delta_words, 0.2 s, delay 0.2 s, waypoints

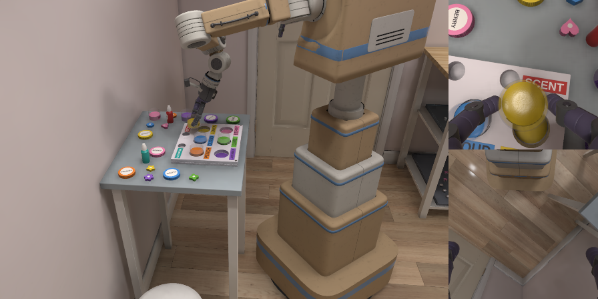R 267 463 1553, 0 100 0, -85 0 -53, 126, tips 0 -74 146, 0 74 147. L -125 707 1301, -42 90 -3, -9 -1 100, 43, tips 0 30 146, 0 -29 147. Base. Camera 1559, -1 54 84, 100 2 0

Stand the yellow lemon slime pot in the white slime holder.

R near 1 tipaway 0 L right 36 down 14 away 13 tipaway 0 close 14t500489497i500518496 B500500500
